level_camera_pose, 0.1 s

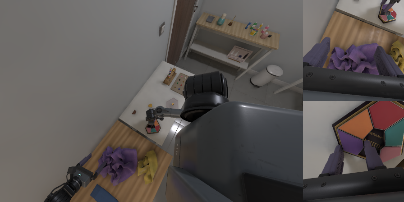R -3 937 225, 0 100 -1, 7 -1 -100, 45. L -327 695 -66, 27 71 65, 93 -3 -36, 94. Base. Camera 961, 0 91 42, 100 0 0
R499734306500600499507499400045 L418674234527571565593497464094 B500500500

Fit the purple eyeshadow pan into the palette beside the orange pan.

R499734306500600499507499400056
